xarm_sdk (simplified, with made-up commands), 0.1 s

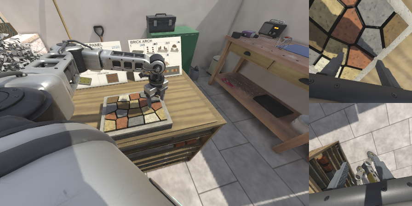R 345 -383 208, 0 0 -100, -72 -70 1, 58. L 412 271 99, 0 0 -100, 97 -23 0, 76. Base. Head 37 47. Camera 104 48 496, 54 41 -73, 60 -80 0
right.set_servo_cartesian([344.9, -383.3, 207.8, 179.7, 0.0, -45.7])
right.set_gripper_position(450)
left.set_servo_cartesian([411.7, 270.8, 98.9, 180.0, -0.2, 76.8])
left.set_gripper_position(585)
base.move(0.0, 0.0, 0.0)
head.move(37.1, 47.0)

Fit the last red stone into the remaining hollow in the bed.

right.set_servo_cartesian([344.8, -383.2, 208.0, 179.7, 0.0, -45.7])
left.set_servo_cartesian([397.1, 295.7, 130.6, 180.0, -0.2, 80.8])
left.set_gripper_position(801)
